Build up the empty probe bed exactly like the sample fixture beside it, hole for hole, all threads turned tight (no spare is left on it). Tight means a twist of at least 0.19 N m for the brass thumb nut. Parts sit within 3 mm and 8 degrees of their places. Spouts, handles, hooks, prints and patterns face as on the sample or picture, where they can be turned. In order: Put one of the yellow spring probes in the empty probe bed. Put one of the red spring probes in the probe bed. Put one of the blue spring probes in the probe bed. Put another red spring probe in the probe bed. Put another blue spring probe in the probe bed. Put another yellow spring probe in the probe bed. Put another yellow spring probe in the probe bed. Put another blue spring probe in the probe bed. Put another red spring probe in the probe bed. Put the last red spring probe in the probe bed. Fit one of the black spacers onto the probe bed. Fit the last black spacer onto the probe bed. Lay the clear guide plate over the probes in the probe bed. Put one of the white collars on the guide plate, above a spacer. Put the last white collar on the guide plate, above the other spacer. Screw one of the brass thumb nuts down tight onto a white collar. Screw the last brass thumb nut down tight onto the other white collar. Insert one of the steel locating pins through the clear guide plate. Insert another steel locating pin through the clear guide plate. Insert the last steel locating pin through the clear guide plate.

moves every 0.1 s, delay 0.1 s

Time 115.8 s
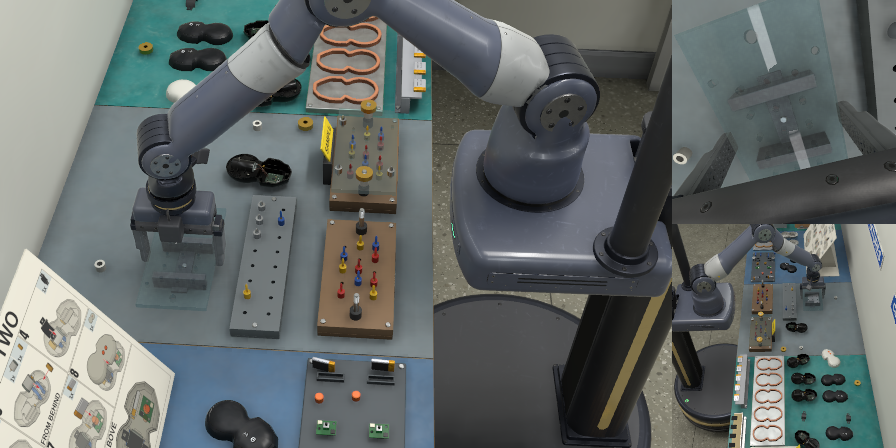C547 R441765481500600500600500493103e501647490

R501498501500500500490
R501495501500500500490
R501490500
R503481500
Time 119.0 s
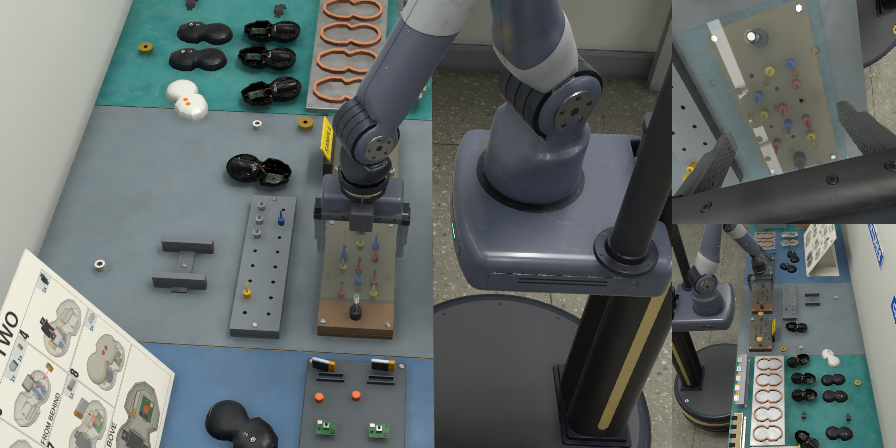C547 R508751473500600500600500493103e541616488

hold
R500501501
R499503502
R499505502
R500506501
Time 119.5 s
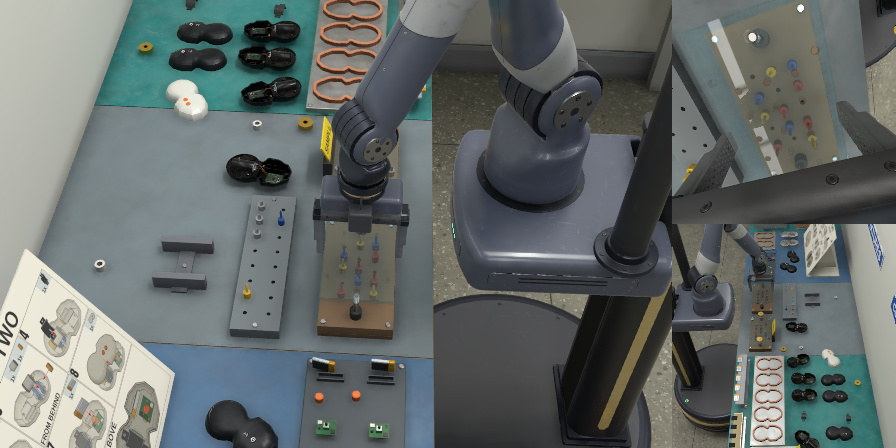C547 R508752474500600500600500493103e540616488

R502508500
R502508501
R501507501
R500505501
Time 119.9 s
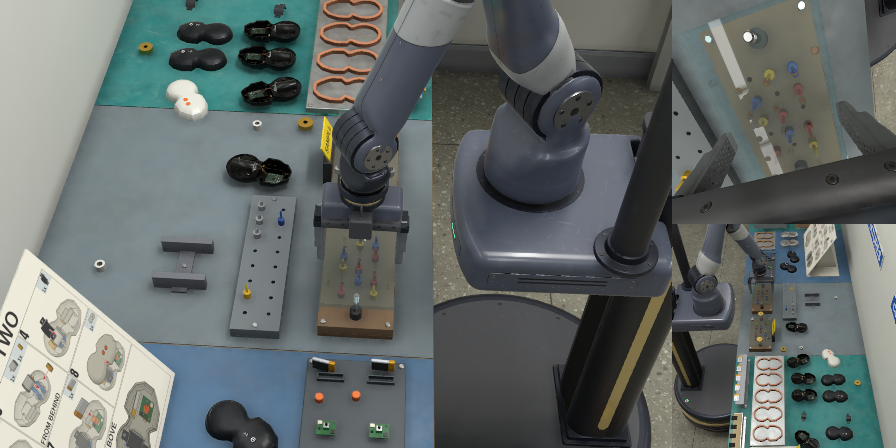C547 R508756474500600500600500493103e537618486

R499502500
R498501500
R500501501
R503500501
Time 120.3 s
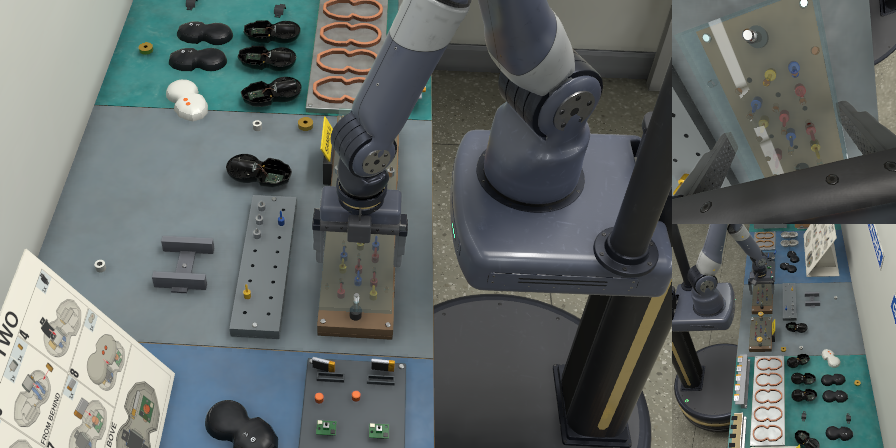C547 R508757473500600500600500493103e535619485

R502500501
R500500501
hold
hold
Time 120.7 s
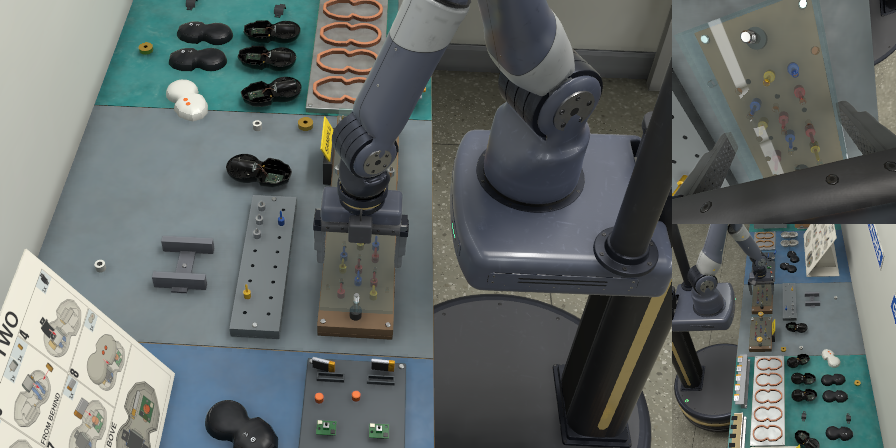C547 R508758474500600500600500493103e535619485

R500499500
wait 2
R501502501
R501504501
R500505501
R500506501
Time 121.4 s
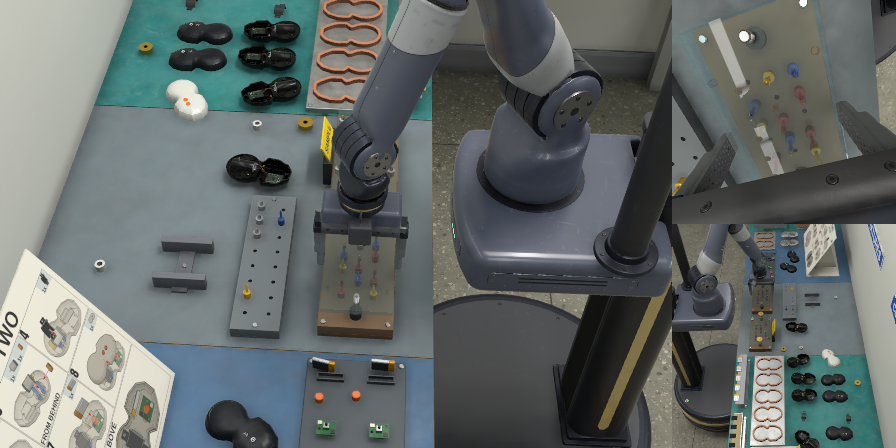C547 R508759473500600500600500493103e533620485

R500506501
R500504500
R500501500
hold
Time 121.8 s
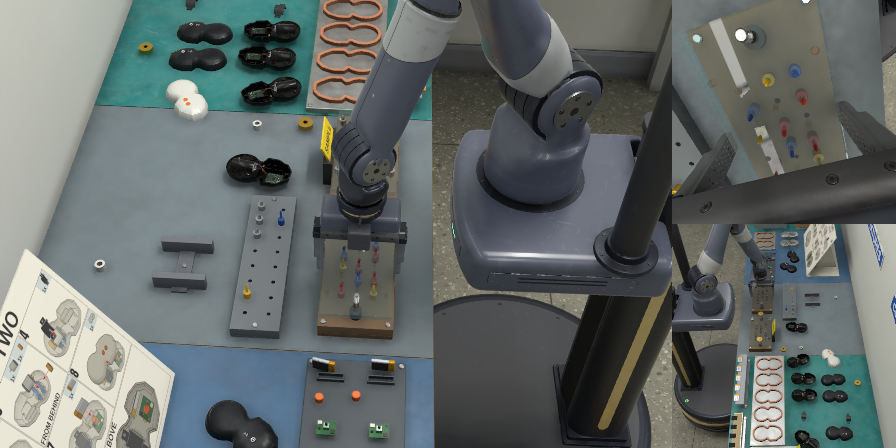C547 R508761473500600500600500493103e531622483

hold
R501500501500500500510
hold
hold
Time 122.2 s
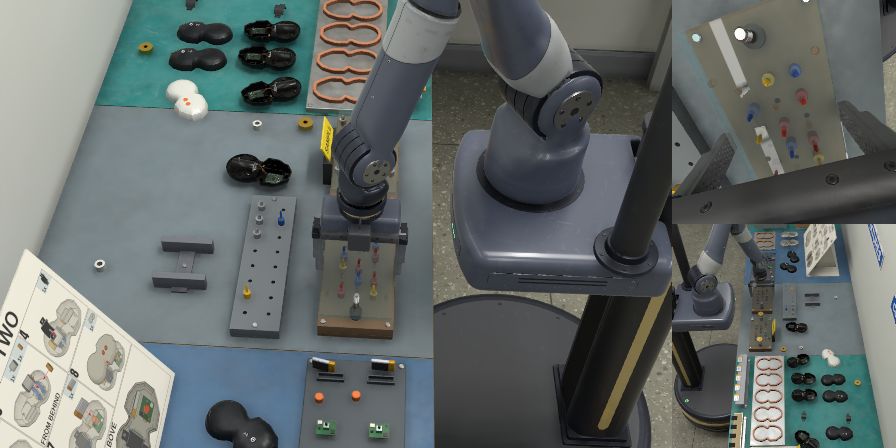C547 R508762473500600500600500493110e531622483

hold
R500495501
R500487501
R500476501
R499466501
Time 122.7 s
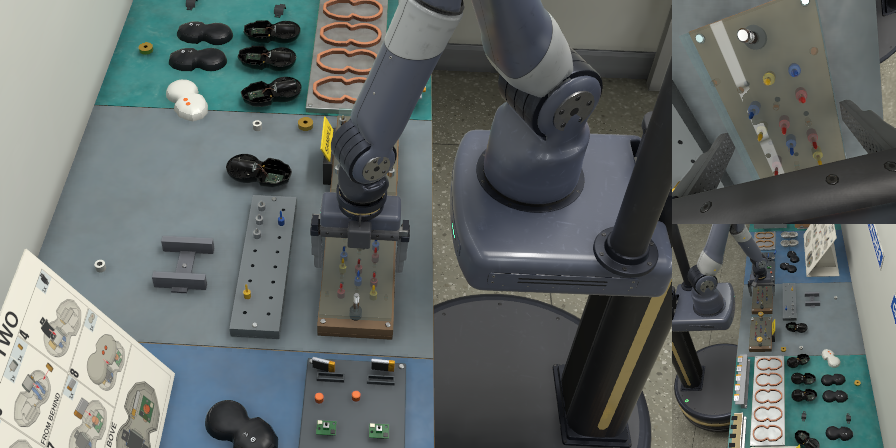C547 R508759473500600500600500493110e533620484

R488468501500505500500
R471479502500514500500
R458491503500520500460
R454498503500521500460
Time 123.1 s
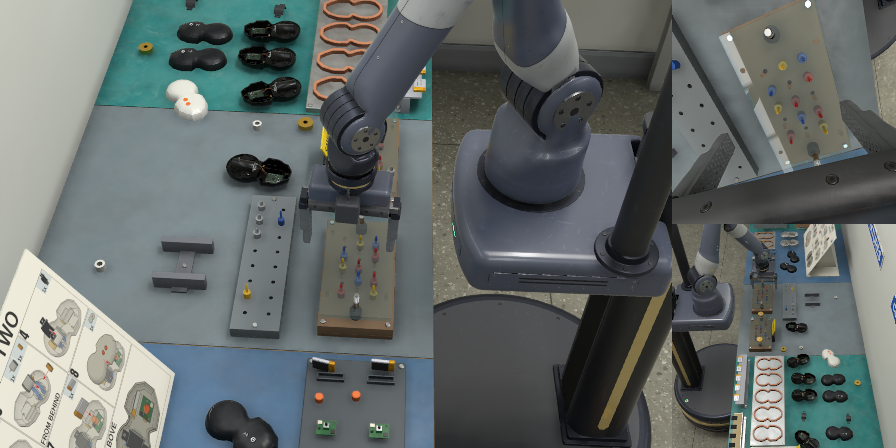C547 R502747474500600500599500484110e541615490

R453499503500521500460
R452500503500521500460
R452500503500522500460
R454500503500521501460
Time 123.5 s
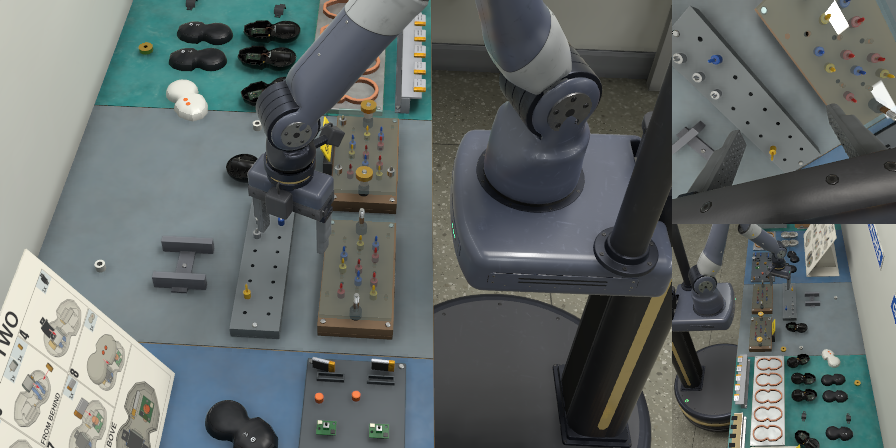C547 R481746475501600500588500453081e530620490

R453499503499521501460
R454499503499521501462
R454499504500522501500
R454500504500521500500
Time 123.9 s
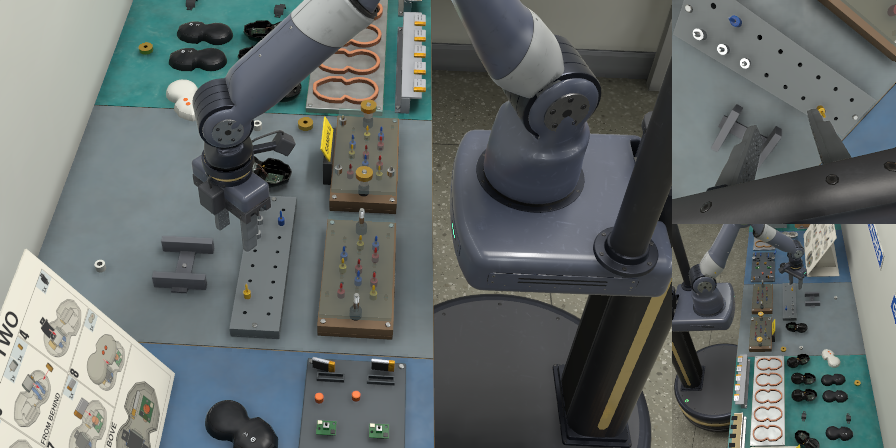C547 R460746476500600500569500427045e519628490

R453500503500521500500
R453499503500522501500
R455499503500521501500
R454499503500521500500
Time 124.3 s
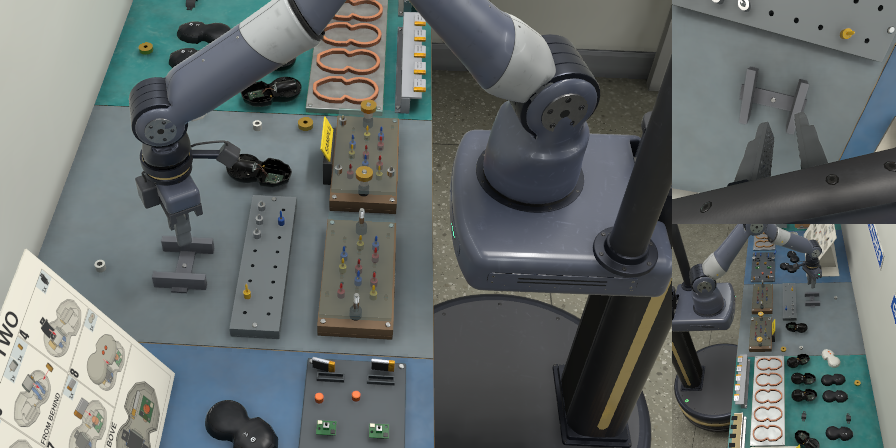C547 R442747477501600500546500411025e508638490

R455500503500521500500
R455502503500521501500
R461508503500518501500
R468516502500515501500
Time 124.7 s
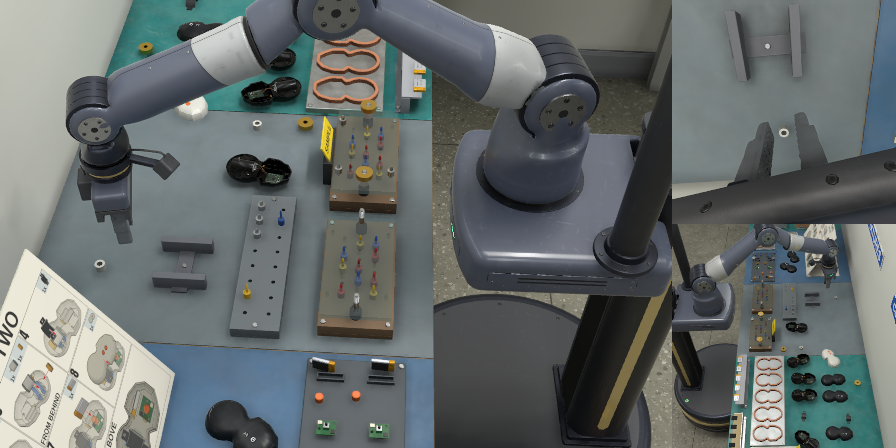C547 R420747479501600500511500401025e496654490

R477522501499510501500
R487525501499506501500
R494524501500503501500
R498519501
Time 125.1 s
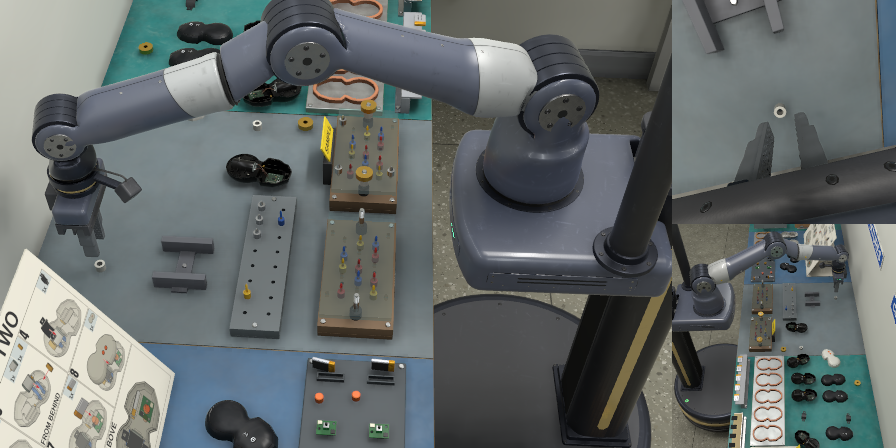C547 R410755480501600500495500400025e489670490

R499513500
R500508501
R501504501
hold
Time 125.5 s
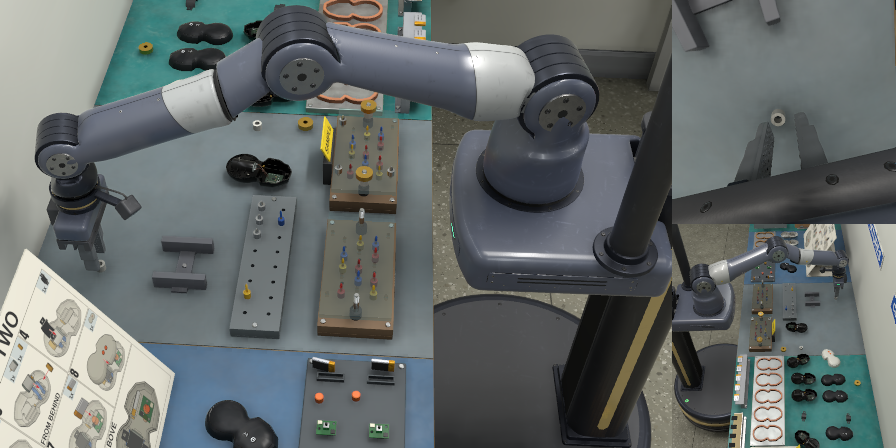C547 R408763480500600500493500400025e487675490

hold
R501499500
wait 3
R501498501
hold
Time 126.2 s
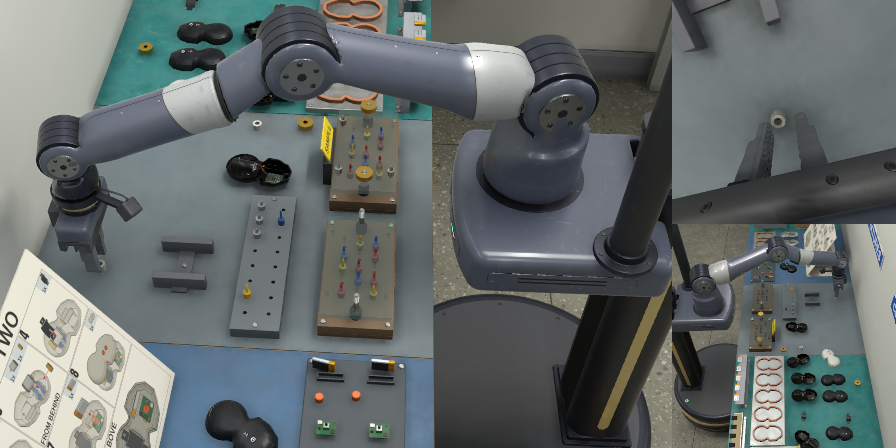C547 R409764480500600500493500400025e487675490

hold
hold
R502502503
R502505505
R501508505
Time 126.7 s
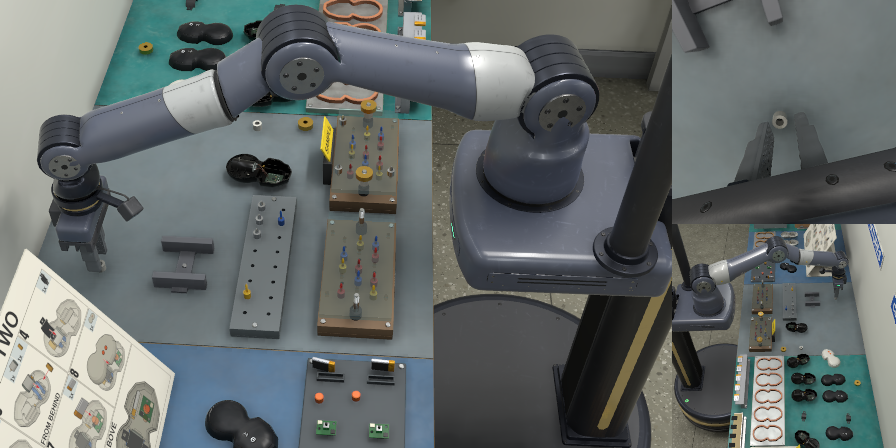C547 R409764480500600500493500400025e487675490

R501511503
R501510501
R501507501
R501503500
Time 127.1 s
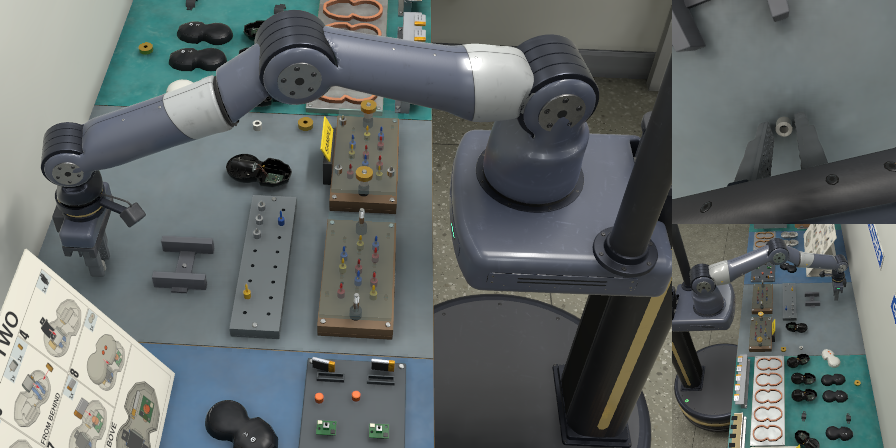C547 R409769481500600500493500400025e487677491

hold
hold
R501499501500500500476
hold
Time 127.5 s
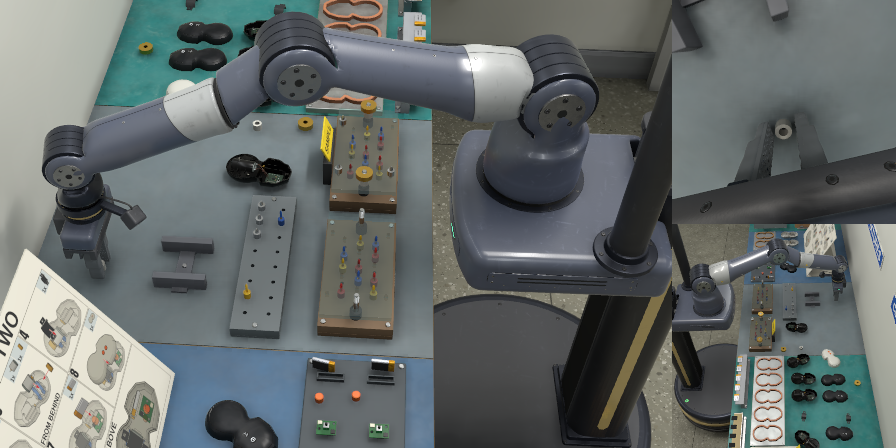C547 R409770481500600500493500400025e486678491

hold
hold
R501498501
R501493501
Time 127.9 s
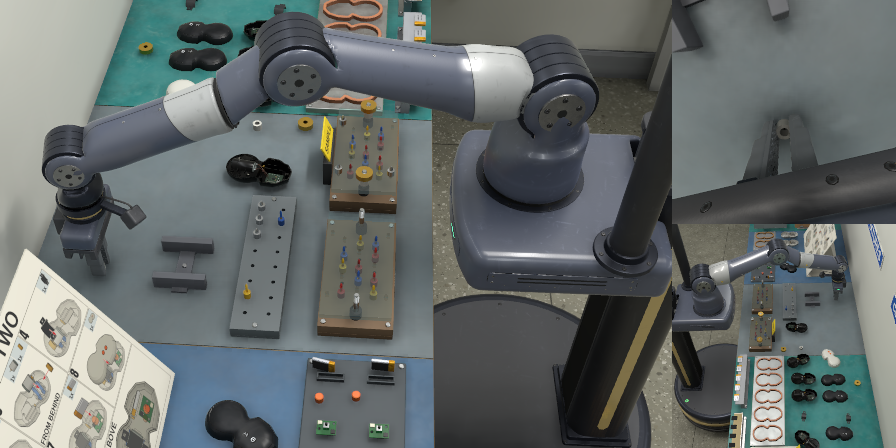C547 R409770481500600500493500400014e486678491

R501486500
R502476500
R506468499
R518462496
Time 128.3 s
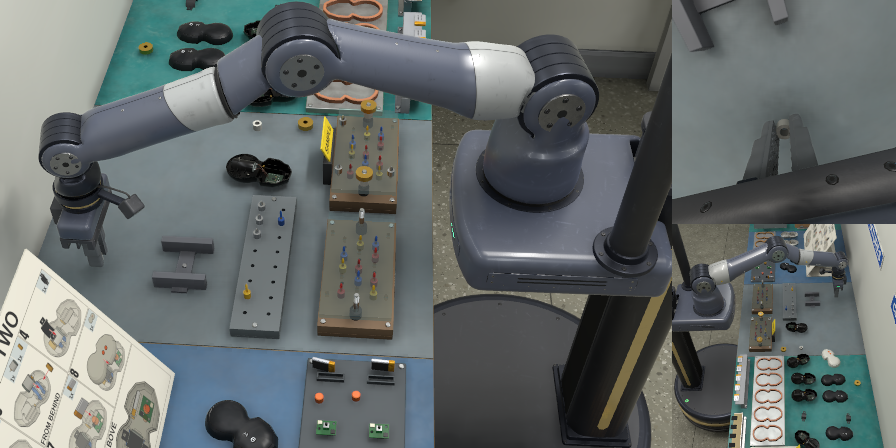C547 R409762481500600500493500400014e487674491

R532463492
R544475489
R551489486
R554497486
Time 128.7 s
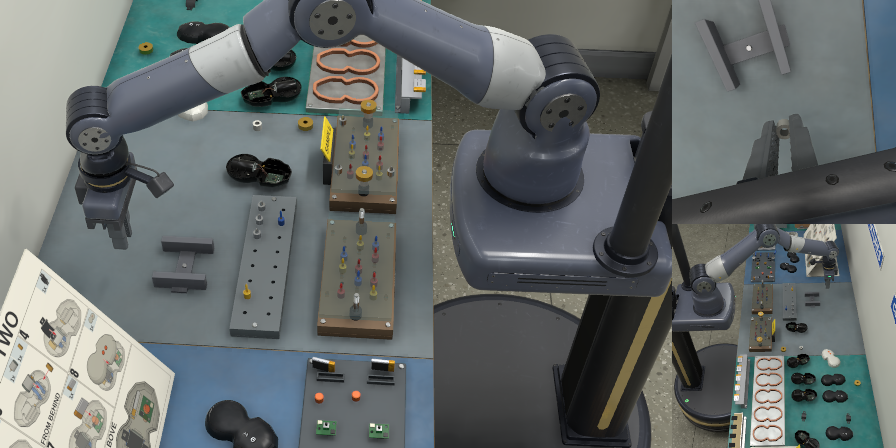C547 R424750477500600500493500400014e496653489

R555499486
R556499486
R555499485
R555499485
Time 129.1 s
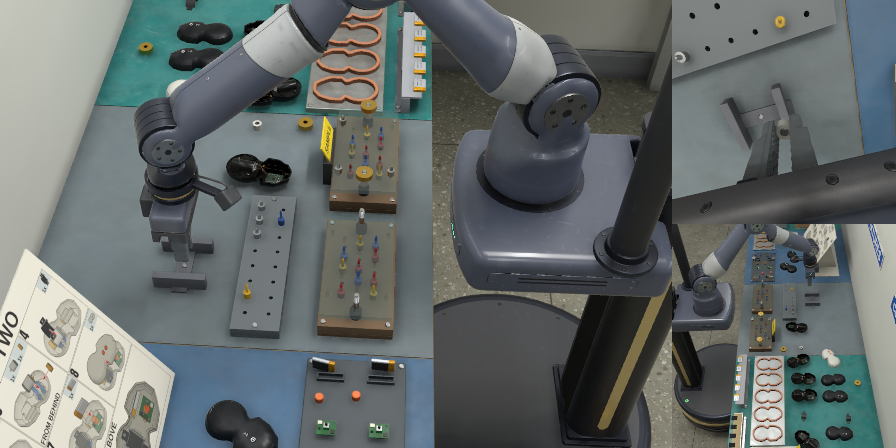C547 R447749470500600500493500400014e509638486

R554499486
R554500486
R553500486
R552499487
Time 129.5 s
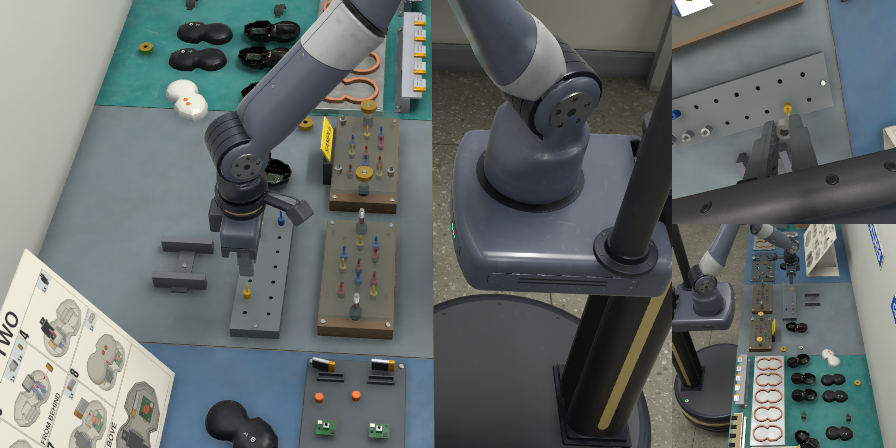C547 R468749464500600501493501400014e521628483

R552499487
R547499488
R543500489
R537500491
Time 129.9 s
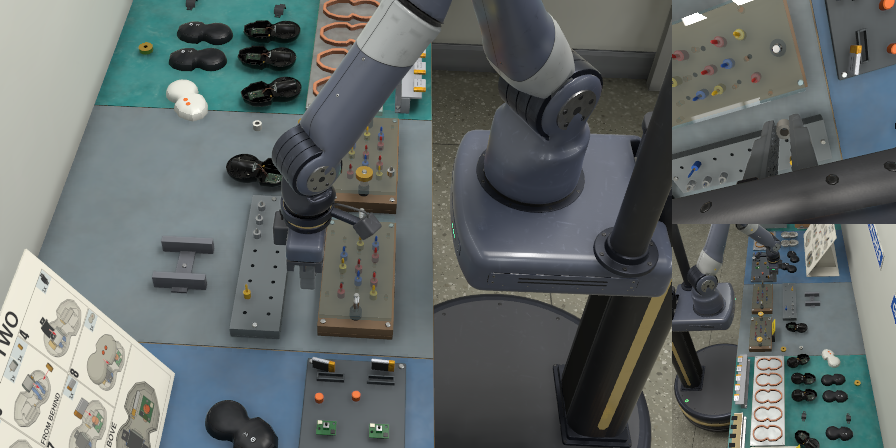C547 R492749457500600501493501400014e533621481

R530499492
R525499494
R518500496
R512500497499500500500
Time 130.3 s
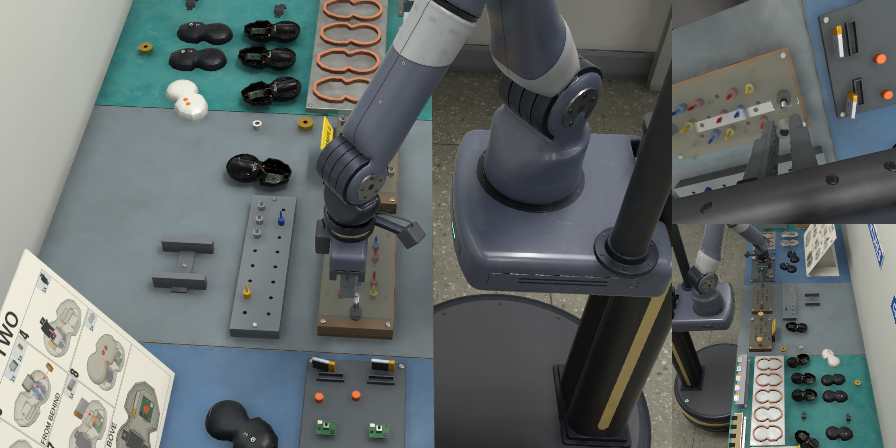C547 R504749454500600501493501400014e540618479

R508499498
R504499500
hold
hold
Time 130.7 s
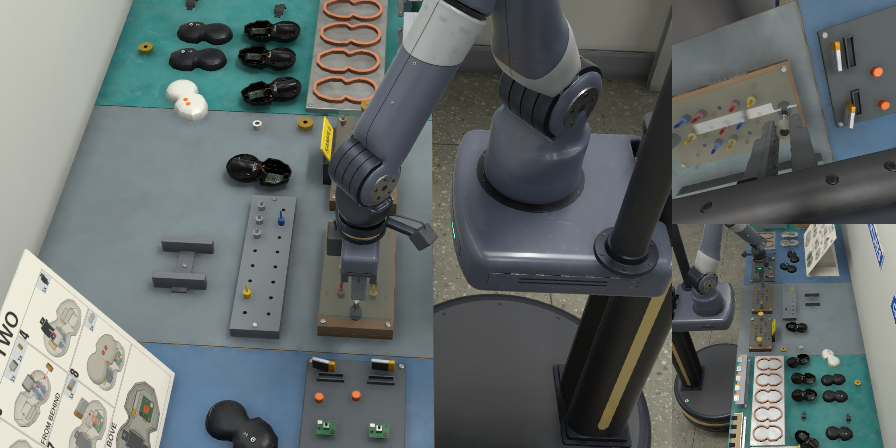C547 R507749453500600500493500400014e542618479

hold
hold
R500500501
R499500501
hold
R500500501
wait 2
R500501501
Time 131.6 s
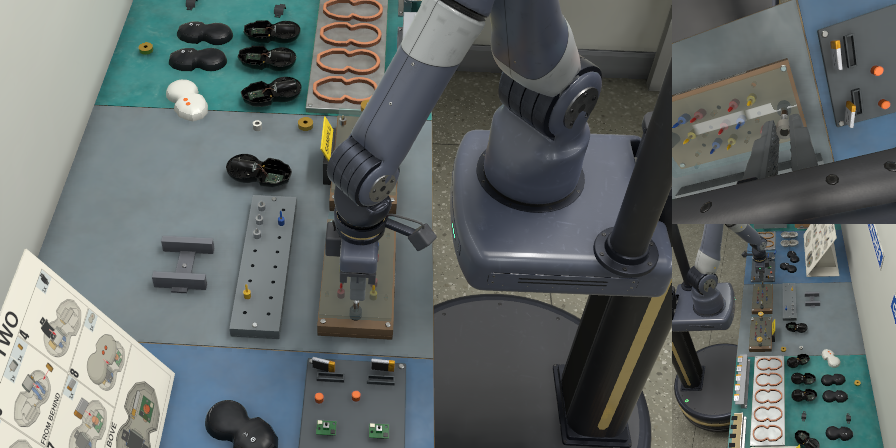C547 R507749453500600500493500400014e542618479

R500503501
R500505501
R500507501
R500508501
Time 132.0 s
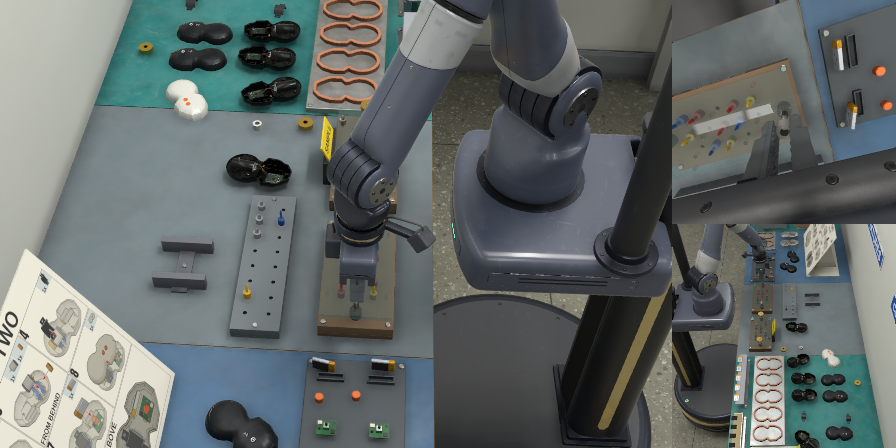C547 R507751453500600500493500400014e540618478

R500508500
R501507500
R501505500
R500503502
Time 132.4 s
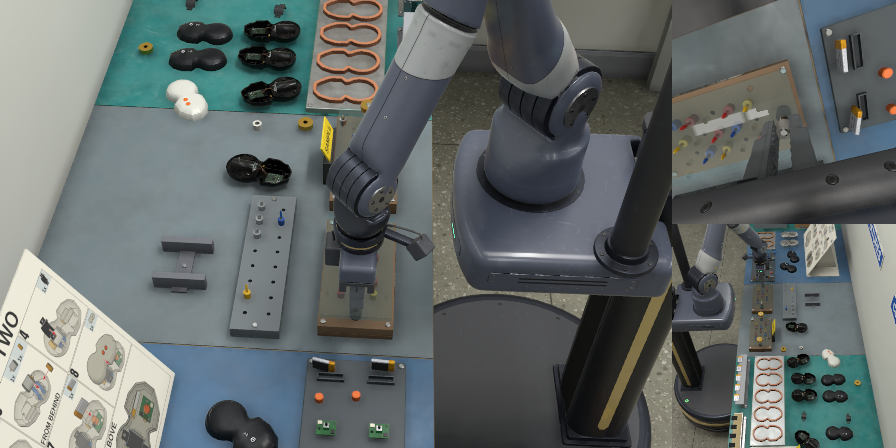C547 R506755453500600500493500400014e538620476

R500503504
R500503502
R500503499
R500501499
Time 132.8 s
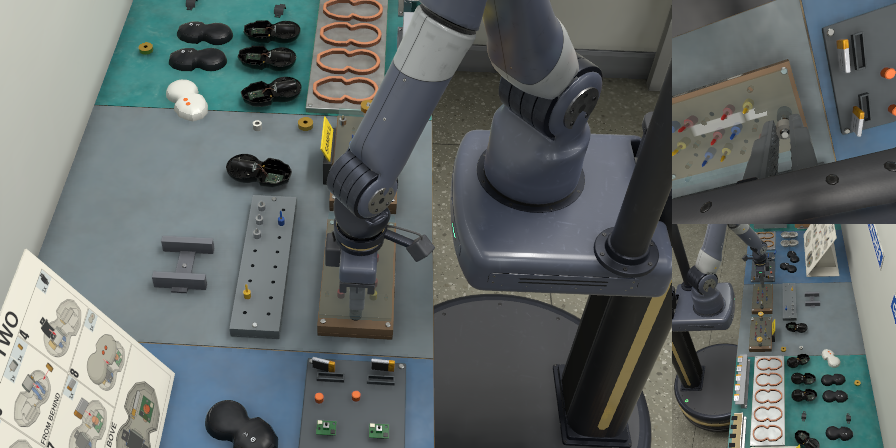C547 R506756453500600500493500400014e537621475

R500500501
hold
hold
R500502501
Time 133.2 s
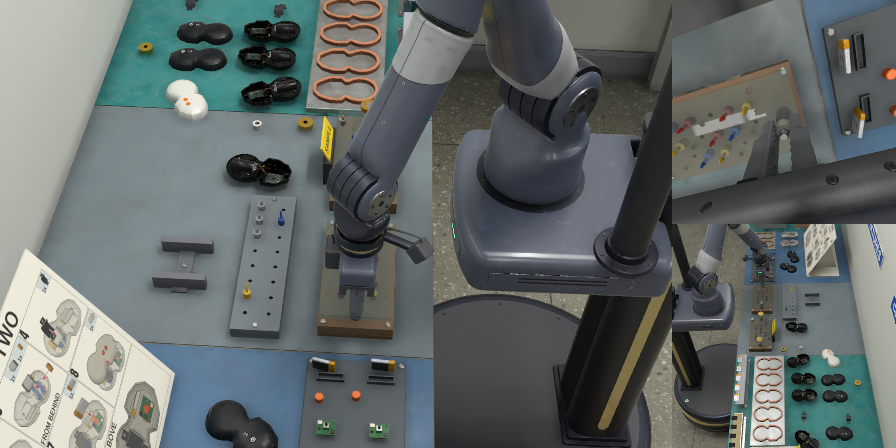C547 R506756453500600500493500400014e537621475

R500504501
R500504501
R500503501500500500510
R500502501500500500509
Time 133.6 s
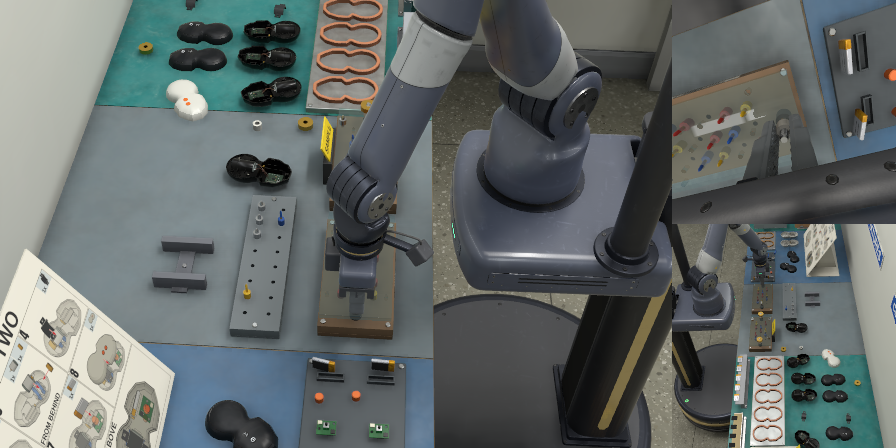C547 R506757453500600500493500400014e536622474

hold
R501500501
R501498501
R501492501
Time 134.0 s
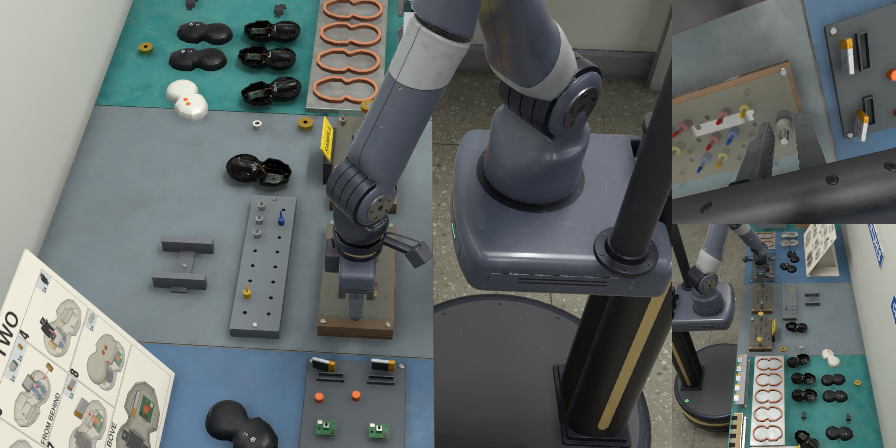C547 R506758453500600500493500400023e535622474

R500486501
R501484501
R498486501500500500503
R485493502
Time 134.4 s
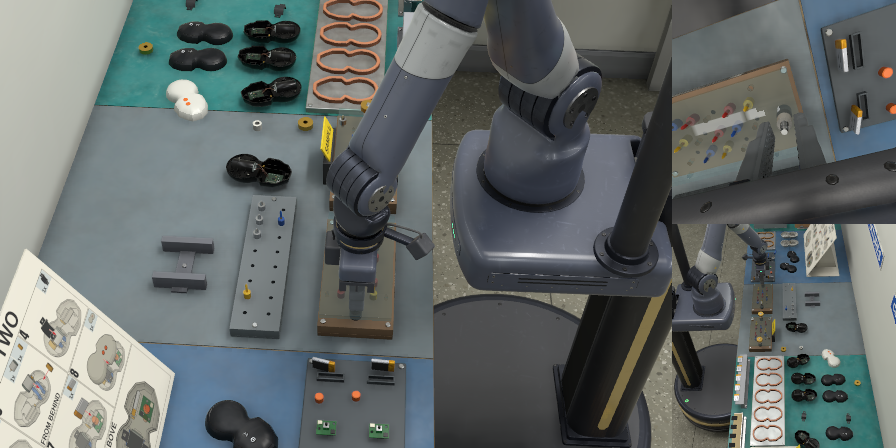C547 R506753453500600500493500400023e539620477

R469500503
R456505507
R449506511
R449505520
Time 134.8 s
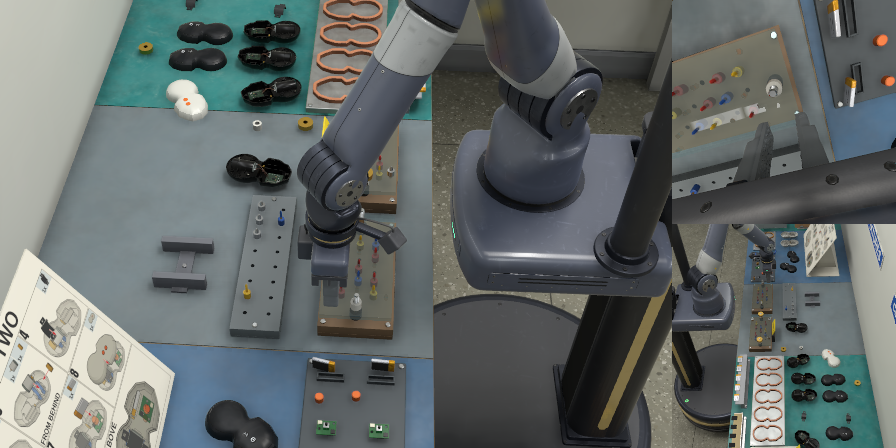C547 R497752454500600500493500400026e533622478

R455504529
R463503539
R471502547
R481501552
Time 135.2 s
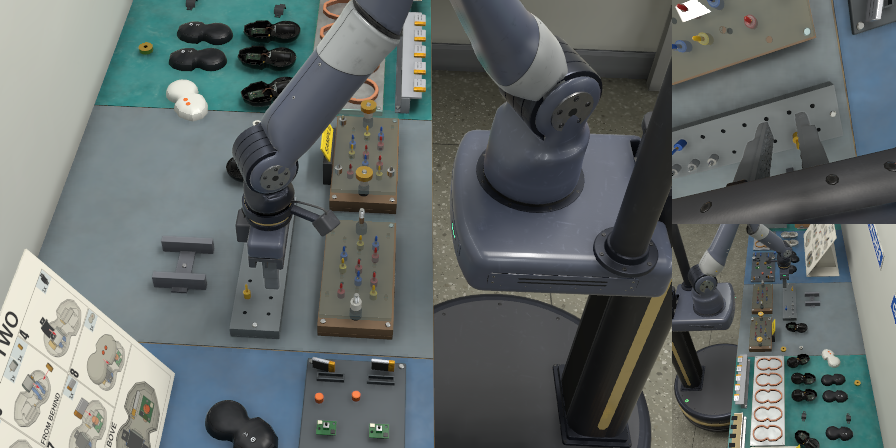C547 R475755466501600500493500400026e522627483

R490500553
R494500555
R496499557
R497499556
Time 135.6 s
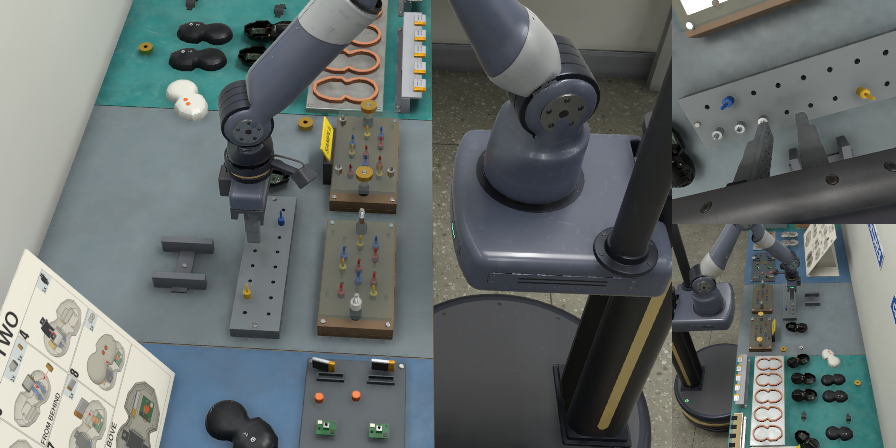C547 R469755489500600499493499400026e518628496

R497499555
R496500555
R496500556
R497499556
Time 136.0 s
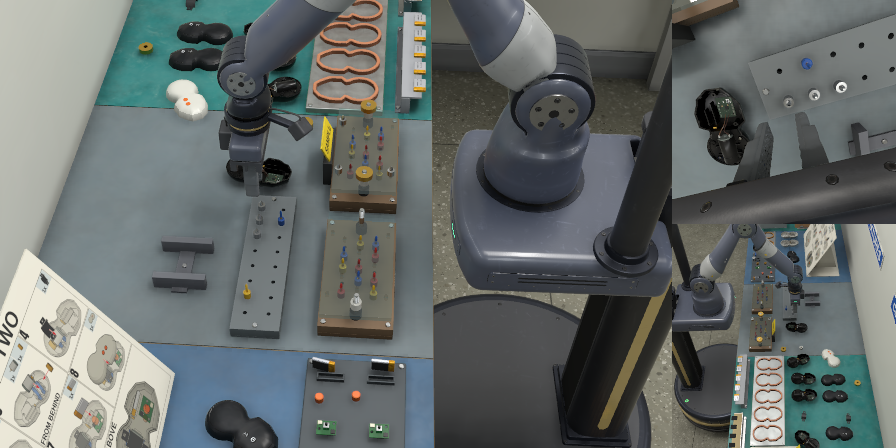C547 R467755513500600499494499400026e517628508

R497499556
R496500554
R496500554
R497500548
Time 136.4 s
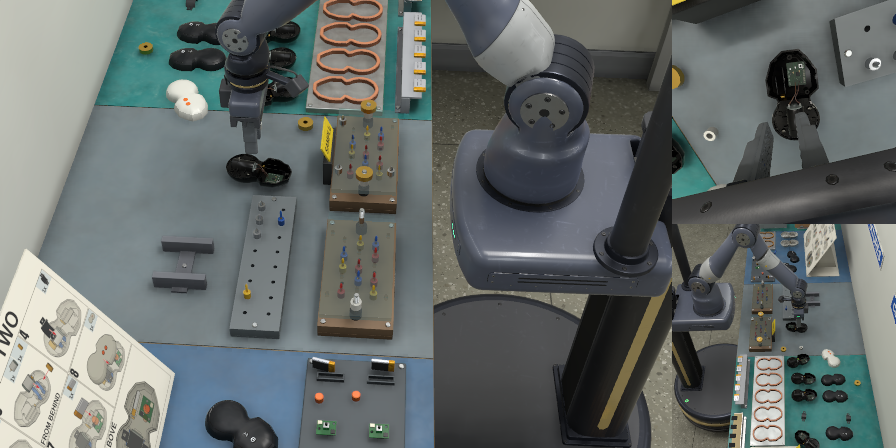C547 R465755538500600499494499400026e517631521

R498500544
R498506535501500500500
R498512527
R499516516
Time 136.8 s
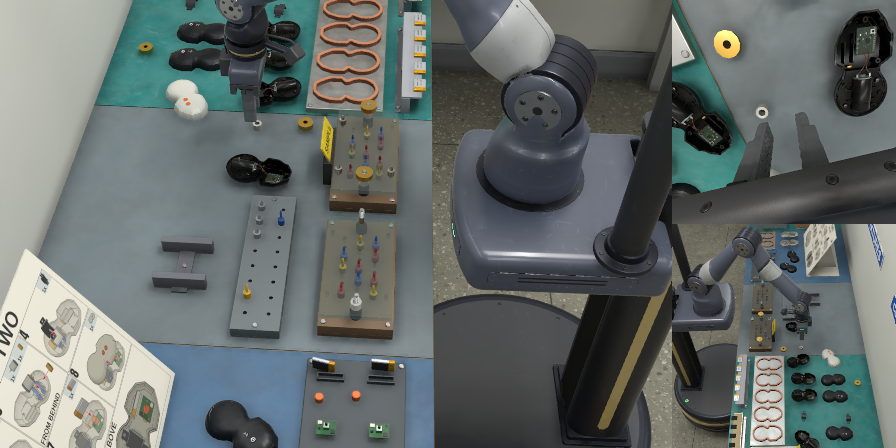C547 R464756555500600499493499400026e516635531

R500515509
R500511503
R501507500
hold
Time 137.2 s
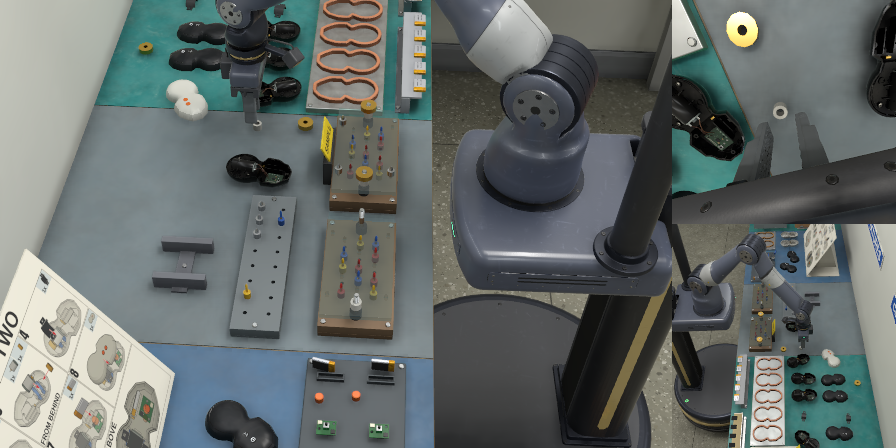C547 R464763561500600500493500400026e513640535

hold
hold
R500500500
R501500500
R504502501
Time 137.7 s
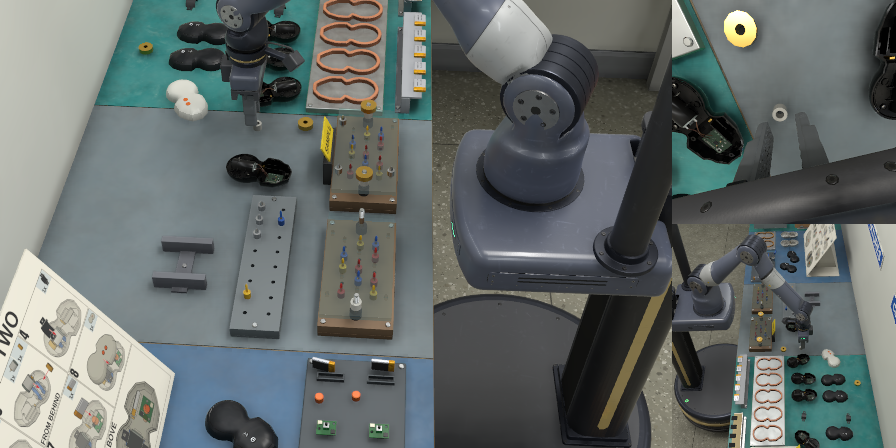C547 R464764561500600500493500400026e512640535

R506505502
R505509501
R503511500
R502510500
